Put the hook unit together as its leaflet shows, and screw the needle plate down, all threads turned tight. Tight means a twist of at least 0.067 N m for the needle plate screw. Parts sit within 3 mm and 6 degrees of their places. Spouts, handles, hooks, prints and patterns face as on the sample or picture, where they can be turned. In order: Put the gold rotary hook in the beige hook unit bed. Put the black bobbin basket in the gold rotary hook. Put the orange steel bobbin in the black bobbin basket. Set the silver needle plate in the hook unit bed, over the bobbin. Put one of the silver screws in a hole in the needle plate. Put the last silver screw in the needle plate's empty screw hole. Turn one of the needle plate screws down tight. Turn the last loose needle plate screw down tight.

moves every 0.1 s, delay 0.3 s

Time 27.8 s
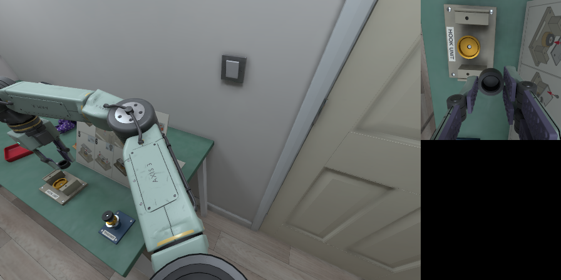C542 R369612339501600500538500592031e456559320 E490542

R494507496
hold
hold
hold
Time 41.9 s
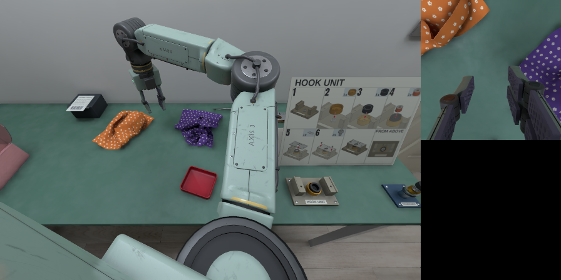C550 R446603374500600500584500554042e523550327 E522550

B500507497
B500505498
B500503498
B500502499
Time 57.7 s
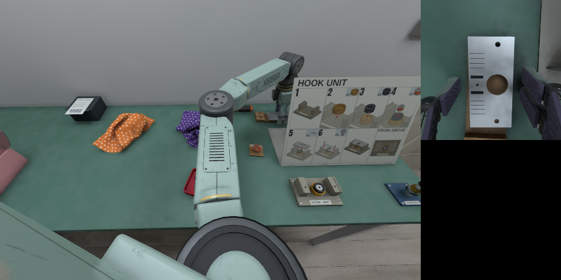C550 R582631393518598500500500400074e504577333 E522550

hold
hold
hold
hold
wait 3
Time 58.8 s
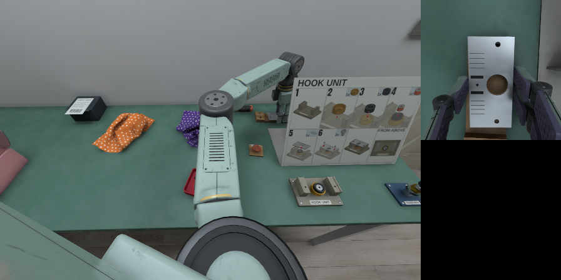C550 R582631393518598500500500400053e504577333 E522550

R498492500
R494484499500500501500
R482480494500499501500
R469481489500498501500
R456483483500498500500
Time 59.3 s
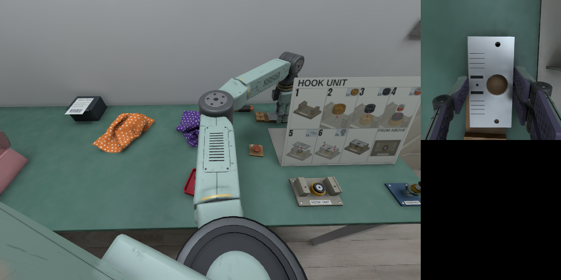C550 R582630392518598500500500400053e503576333 E522550

R448485477499497500500e443498489
R446488471499497500500
R448489466499497501500
R454489460499498501500
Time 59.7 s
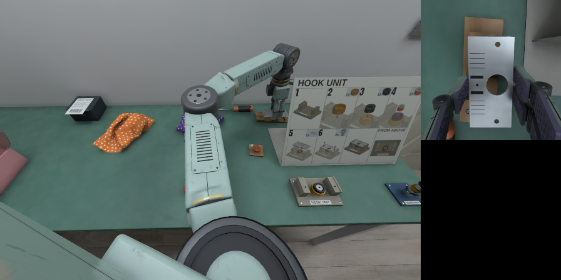C550 R570622388517599501502501400053e490572331 E522550

R460487454499498501500
R470486448
R481486444
R492488439
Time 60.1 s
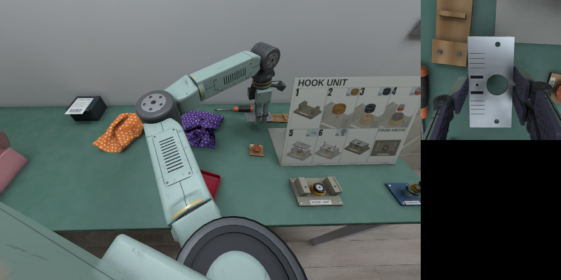C550 R549617374516599502506501400053e465571323 E522550

R501490438498500501500
R511493439498501501500
R519496441
R530501446499502500500
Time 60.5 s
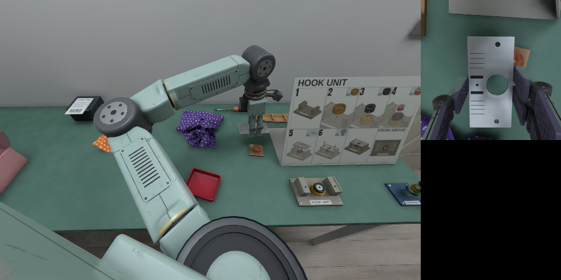C550 R540611351516599503508502400053e449568313 E522550

R539505452499502500500
R547509459499502500500e541493527
R551511466499502500500e550494529
R554513471e557495528
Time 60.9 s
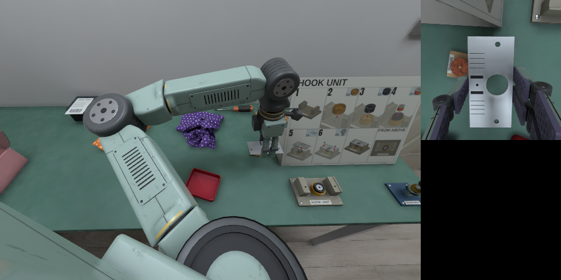C550 R547610327515599502506501400053e450564312 E522550

R552514475500501500500
R548514479500502500500
R540513482
R529510488
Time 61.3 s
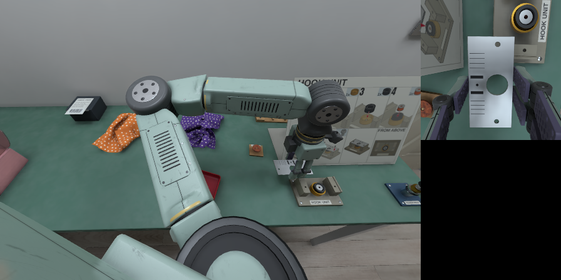C550 R568615312513599501504500400053e470561324 E522550

R518506492
R509503496
hold
hold
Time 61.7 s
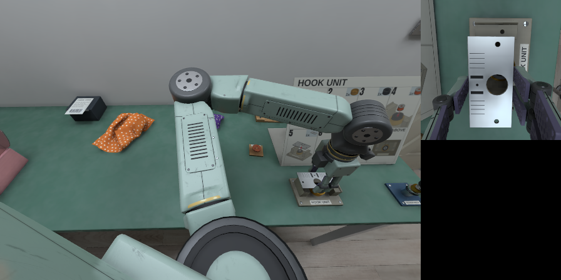C550 R584620304513599501502500400053e490560330 E522550

hold
R501501500
R501503500
R500505500
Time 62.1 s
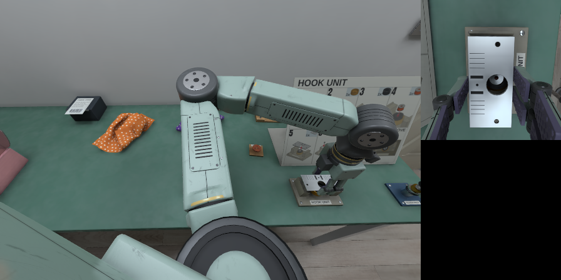C550 R587621303513599501502500400053e492560330 E522550

R500504500
R500503500
hold
R501501500
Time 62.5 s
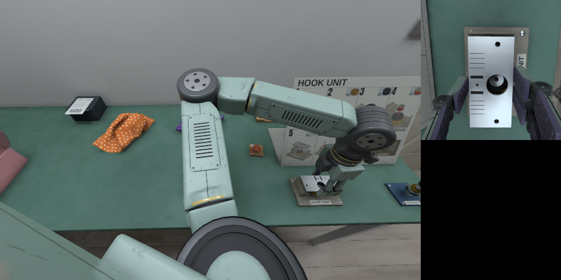C550 R587623303513599501502500400053e493561330 E522550

R502500500
R502500500
R501500500
R501501500500500498500
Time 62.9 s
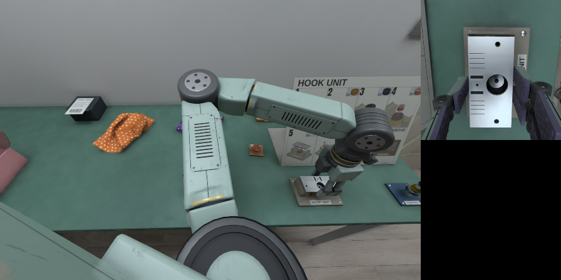C550 R587623303513599501502500400053e493561330 E522550

R501501500500500497500
R501501500500500497500
R501501500
R501501500500500498500
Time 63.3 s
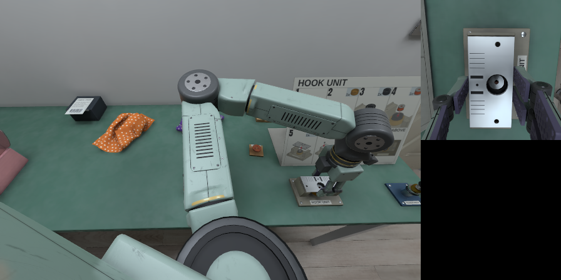C550 R588624303515599501502500400053e493561330 E522550

hold
hold
R501500500
hold
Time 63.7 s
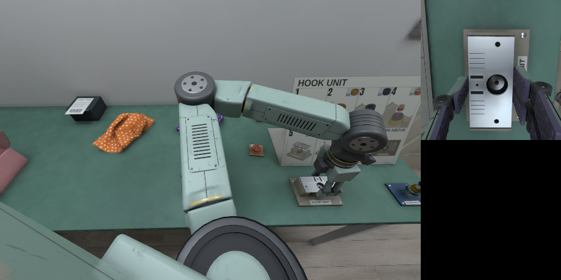C550 R587624303518598500502500400053e491563330 E522550

hold
R501500500500500500513
hold
hold
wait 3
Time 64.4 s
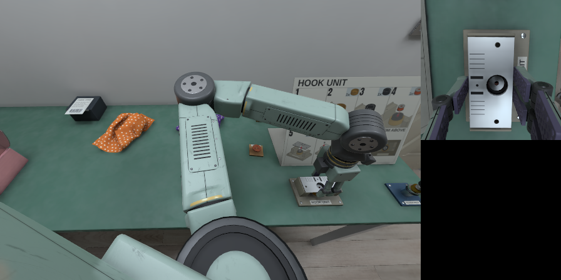C550 R588624303518598500502500400056e491563330 E522550

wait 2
R498493500
R495486501
R489481505500500502500
R481480511500499503460
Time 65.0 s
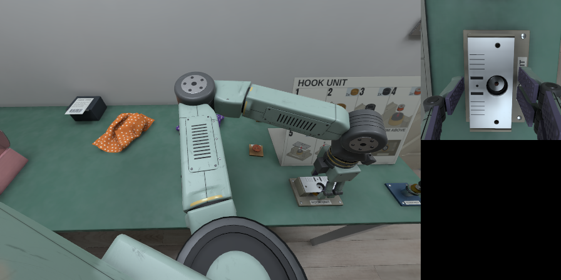C550 R588624303518598500502500400066e491563330 E522550

R470482520500498503460
R460484528499498503460
R455486533499497503460
R453488537500496502464e455505482
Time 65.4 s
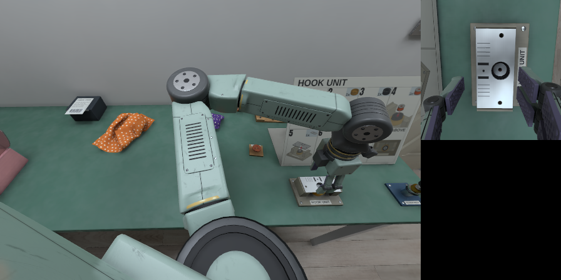C550 R583617305515599501502500400065e486559329 E522550

R454490539500496502500e459508482
R455491541500496502500
R458492544500496502500
R462494547500496502500
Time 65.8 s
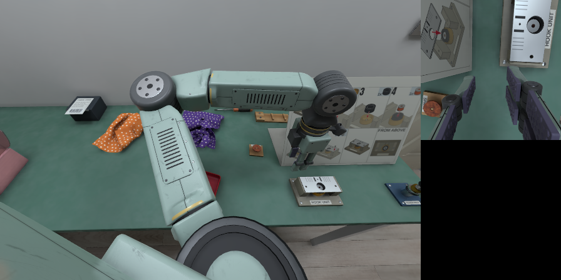C550 R565611319512599501507500400034e467559322 E522550

R468498551500496502500
R474501556500496503500
R483506558501497503500
R494509558501498502500
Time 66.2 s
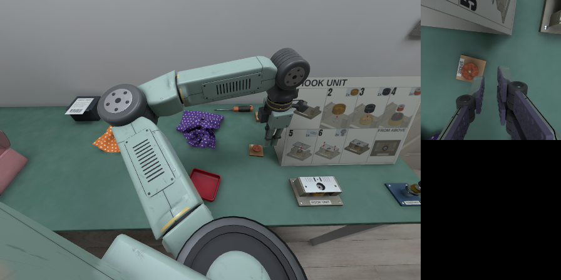C550 R547607337510599501512499401016e454562315 E522550

R506513559501500502500
R518515556500502503500
R530516548501505503500
R538515541501508503500
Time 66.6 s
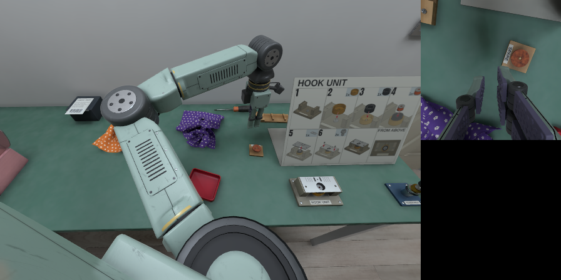C550 R539609361507600500517499401016e457563317 E522550

R539513532501508503500
R534510525502507503500
R525507517502505502500
R518505512502504501500
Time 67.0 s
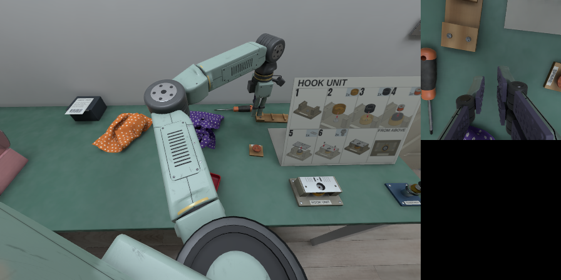C550 R550615382504600499510498401016e477565327 E522550

R510503506
hold
hold
R500500500500500500500
